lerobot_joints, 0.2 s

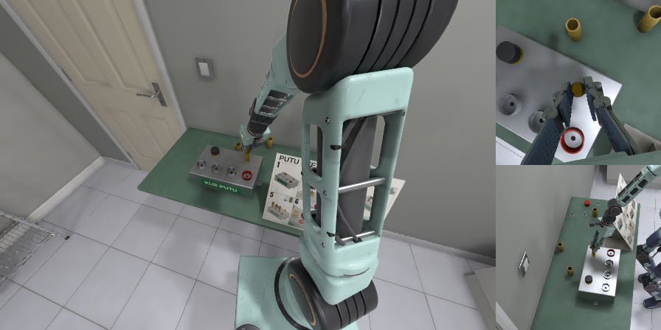R joints -23 21 -8 117 23 19 149, 538 162 179, 37 18 -91, 44 -90 0, 20. Torso joints 372. Camera -3 138 705, 65 3 -76, 4 -100 0
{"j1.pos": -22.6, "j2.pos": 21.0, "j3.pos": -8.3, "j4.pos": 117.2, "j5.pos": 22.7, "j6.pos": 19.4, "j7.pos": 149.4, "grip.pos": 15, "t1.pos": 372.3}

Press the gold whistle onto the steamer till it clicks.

{"j1.pos": -22.1, "j2.pos": 21.4, "j3.pos": -7.8, "j4.pos": 117.6, "j5.pos": 23.2, "j6.pos": 18.6, "j7.pos": 148.8, "grip.pos": 7, "t1.pos": 372.4}
